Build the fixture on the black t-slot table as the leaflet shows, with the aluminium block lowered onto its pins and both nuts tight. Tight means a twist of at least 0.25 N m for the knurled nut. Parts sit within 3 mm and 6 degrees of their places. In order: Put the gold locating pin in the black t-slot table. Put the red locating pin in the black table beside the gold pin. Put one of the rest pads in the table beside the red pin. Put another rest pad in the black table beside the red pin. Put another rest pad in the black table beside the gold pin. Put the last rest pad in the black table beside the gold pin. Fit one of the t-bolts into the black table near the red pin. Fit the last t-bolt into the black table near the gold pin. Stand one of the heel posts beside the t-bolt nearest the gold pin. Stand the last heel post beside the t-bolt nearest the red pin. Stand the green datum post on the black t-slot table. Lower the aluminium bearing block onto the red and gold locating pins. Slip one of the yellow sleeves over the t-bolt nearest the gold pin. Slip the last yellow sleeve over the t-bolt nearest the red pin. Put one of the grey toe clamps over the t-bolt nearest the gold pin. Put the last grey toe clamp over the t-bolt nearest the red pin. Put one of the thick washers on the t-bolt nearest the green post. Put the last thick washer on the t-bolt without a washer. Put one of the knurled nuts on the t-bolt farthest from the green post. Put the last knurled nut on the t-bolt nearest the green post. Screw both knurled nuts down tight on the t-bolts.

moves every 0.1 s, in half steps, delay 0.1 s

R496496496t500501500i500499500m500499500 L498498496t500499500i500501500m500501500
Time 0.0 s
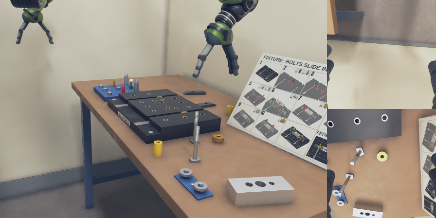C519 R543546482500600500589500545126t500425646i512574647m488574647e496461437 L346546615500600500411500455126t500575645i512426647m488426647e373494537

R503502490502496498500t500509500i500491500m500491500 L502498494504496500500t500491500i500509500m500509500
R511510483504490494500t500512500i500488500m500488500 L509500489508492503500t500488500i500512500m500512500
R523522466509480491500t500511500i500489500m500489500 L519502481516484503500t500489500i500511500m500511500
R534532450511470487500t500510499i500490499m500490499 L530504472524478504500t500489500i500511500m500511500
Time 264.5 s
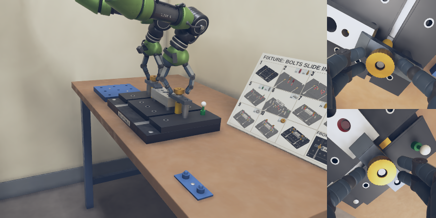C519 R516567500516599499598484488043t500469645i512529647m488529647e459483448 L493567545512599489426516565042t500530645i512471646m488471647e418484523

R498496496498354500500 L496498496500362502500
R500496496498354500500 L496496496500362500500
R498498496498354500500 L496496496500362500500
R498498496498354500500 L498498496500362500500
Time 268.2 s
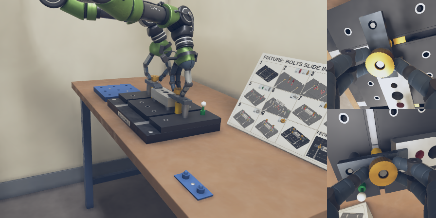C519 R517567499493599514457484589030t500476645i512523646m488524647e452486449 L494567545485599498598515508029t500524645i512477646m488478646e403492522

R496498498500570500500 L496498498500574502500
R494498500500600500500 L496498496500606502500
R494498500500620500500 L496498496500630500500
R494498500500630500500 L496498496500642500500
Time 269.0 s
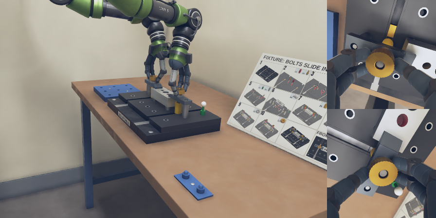C519 R516567500509599513555484582029t500477645i512523646m488524647e459482452 L493567544492599514551516416029t500523645i512477646m488478646e408489526

R496498502502634502500 L494496500500648502500
R496498500502630502500 L494496500500646502500
R496496500502606502500 L494498500500646502500
R496496498502568502500 L494498502500646502500
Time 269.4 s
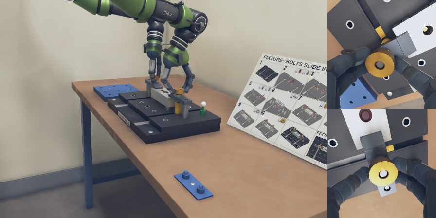C519 R516567500516599503596484523029t500477645i512522646m488524647e460482450 L493567544505599515473516405029t500524645i512477646m488478646e415485528

L494496502502648502500
L494496504502648502500
L494496504502648502500
R496498498500502498500 L496496504502646502500
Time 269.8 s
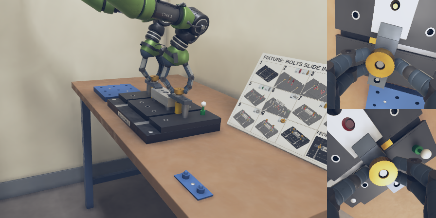C519 R516567500515599499599485494029t500477645i512522646m488524647e459483448 L493567544515599506413516454029t500524645i512477646m488478646e420482527

L496496504504644500500
L498496504504640500500
L498496504504614500500
L498496502502574500500
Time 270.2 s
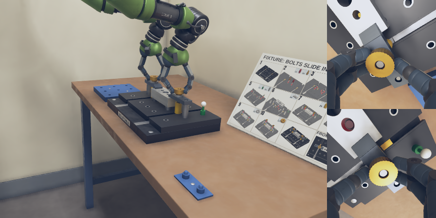C519 R516567500515599499599485493029t500477645i512522646m488524647e459483448 L493567545515599494406516531029t500523645i512477646m488478646e420482525

hold
hold
L496496500
hold
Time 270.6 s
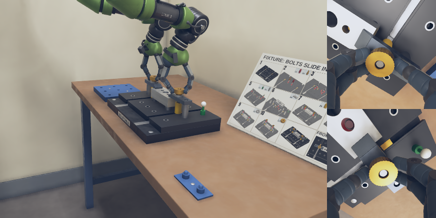C519 R516567500515599499599485493029t500477645i512522646m488524647e459483448 L493567545512599490421516559029t500523645i512477646m488478646e418484523

Rt500517494i500487496m500483495 Lt500484495i500514496m500514496
R498498496500508500500t500520492i500484494m500481493 L496496500500508500500t500480492i500517494m500517494
R498498498500518500500t500521492i500483494m500480493 L496496500500516500500i500518494m500518494
R498498498500528500500 L498496500500528500500t500480492
R496496498500536498500 L498496500500536500500
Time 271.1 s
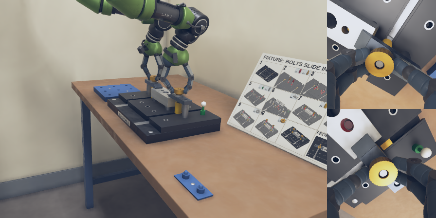C519 R516567500515599498598485490028t500477645i512522646m488523647e459483448 L493567545512599490423516562028t500522644i512477646m488478646e418484523

R498496498502542498500 L498496500500540500500
R498496498502544498500 L498496500500542500500
R498496498502546500500 L498496500500542498500
R498496498500546500500 L498496500500542498500
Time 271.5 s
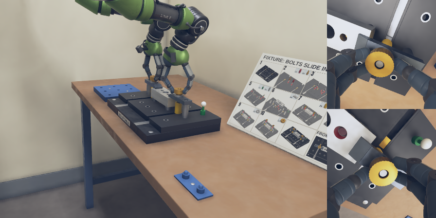C519 R516567500515599495594485470028t500477645i512522646m488523647e458485447 L493567545509599488436516576028t500522644i512477646m488478646e417485523

R498498498500546500500 L498496500502544498500
R498498498500546498500 L498496500502544500500
R498498498500546498500 L498496500500544500500
R498496498500546498500 L498496500500542500500
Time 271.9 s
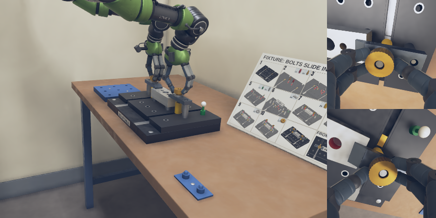C519 R516567501512599492584485448028t500477645i512522646m488523647e457486445 L493567545507599486456515588028t500522644i512477646m488478646e414486522

R498496498500546498500 L498496500500542498500
R498498498500546498500 L498496500500544498500
R496498498502546498500 L498496500500544498500
R496498496502548498500 L498496500500544500500
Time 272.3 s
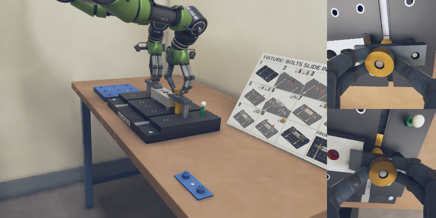C519 R516567501510599489569485429027t500477645i512521646m488523647e455487444 L493567545503599485477516596028t500522644i512477646m488478646e412487521

R496498496500548498500 L496496500500544500500
R496498496500548498500 L496496500500544500500
R496498496500546498500 L496496500500544498500
R496498496500542498500 L496496500500544498500
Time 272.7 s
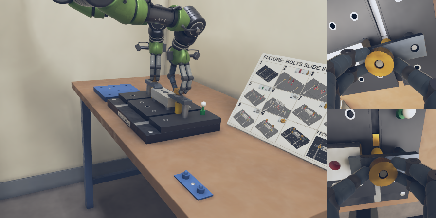C519 R516567501507599487550485415027t500477645i512521646m488523647e453488442 L494567545499599484500516599027t500522644i512477646m488478646e410488521

R496498496500532500500 L496496500500542498500
R494498496 L496496500500540500500
L496496500500528500500
hold
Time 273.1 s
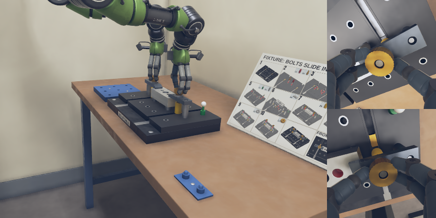C519 R517567501504599486534486407027t500477645i512521646m488523647e452489441 L494567545496599485522515596027t500522644i512477646m488479646e408490521

R494498496498504498500
Lt500481493i500520493
hold
hold
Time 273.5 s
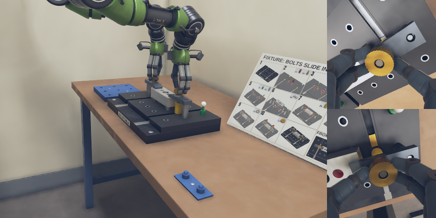C519 R517567501504599486534485407027t500477645i512521646m488523647e452489441 L494567545495599486528515595027t500522644i512476647m488479646e408490521

R496496500500500500500 L496498500500500500500
hold
hold
hold
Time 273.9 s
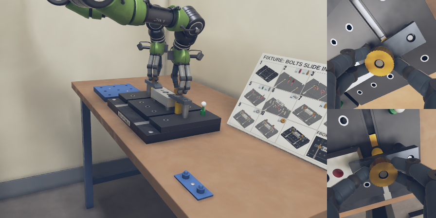C519 R517567501504599486535486407027t500477645i512521646m488523647e452489442 L494567545495599486527515595027t500522644i512477647m488479646e408490521

Rt500513496i500491497m500488496 Lt500488496i500512496m500510497
Rt500502500i500498500m500498500 Lt500498500i500502500m500502500
Rt500499500i500501500m500501500 Lt500501500i500499500m500499500
R496498498t500498500i500502500m500502500 Lt500502500i500498500m500498500
Rt500497499i500503499m500503499 Lt500503500i500497500m500497500
Rt500494500i500506500m500506500 L496498500t500506500i500494500m500492500
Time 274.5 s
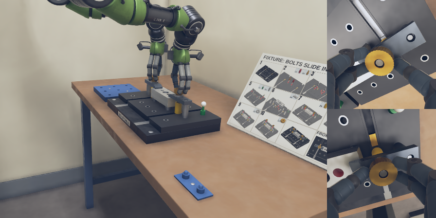C519 R516567501504599486534486407032t500475645i512523647m488525647e452489442 L494567545495599486527515595032t500524645i512474647m488477647e408490521

Rt500489500i500512500m500509500 Lt500512500i500491499m500487499
Rt500491501i500512500 Lt500509501i500493500
Ri500507500 Lm500494500
Ri500502500 Lm500499500
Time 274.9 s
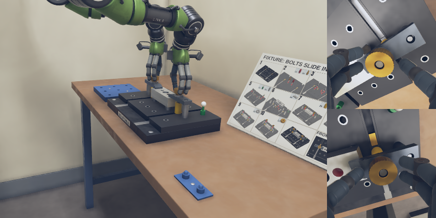C519 R516567501504599486534485407050t500466645i512533646m488533647e452489442 L493567545495599486528515595051t500534645i512467646m488466646e408490521

Li500499500
Ri500499500
R496492498500502498500 L496492498
R494478498 L496478500498504500500
R495460492500504498500 L492460501
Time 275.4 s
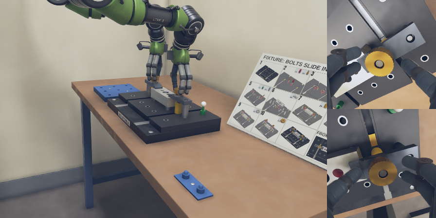C519 R516566501505599486533485407054t500464646i512535646m488535647e452489441 L494567545495599486528515595054t500536645i512465647m488464646e408490521

R495442482 L483440509
R497432464 L469430520
R496432438 L447434536
R496442416 L430442549
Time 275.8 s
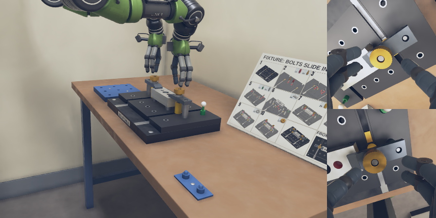C519 R516558498505599486532485406054t500464646i512535646m488535647e449491439 L491558547495599485529516594054t500536645i512465647m488464646e405491521

R497452406 L422454555500500500500
R498462412 L428462551
R497470428 L441470544
R498478446 L456478531
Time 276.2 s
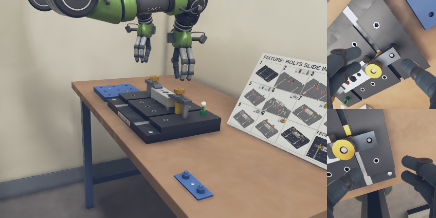C519 R516550483505599487532486406054t500464646i512535646m488535647e444495431 L479550555496599485529516594054t500536645i512465647m488464646e395495521

L475488518
R499494486
hold
hold
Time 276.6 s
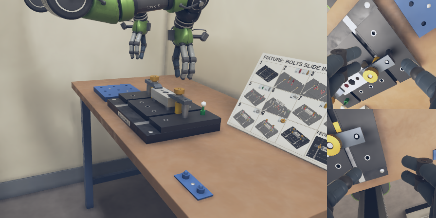C519 R516548478505599486532485406054t500464646i512535646m488535647e442496429 L475548559495599485529516594054t500536645i512465647m488464646e391496522

hold
hold
hold
hold
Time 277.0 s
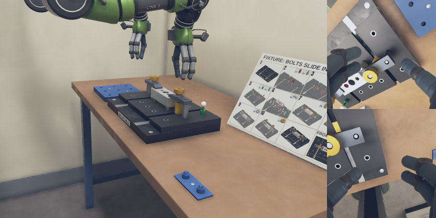C519 R516548478505599486532485406054t500464646i512535646m488535647e442496429 L475548559495599485529516594054t500536645i512465647m488464646e391496522

hold
hold
hold
hold
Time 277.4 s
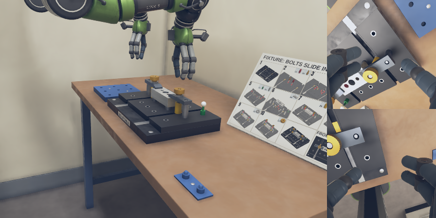C519 R516548478505599486532485406054t500464646i512535646m488535647e442496429 L475548559495599485529516594054t500536646i512465647m488464646e391496522

done
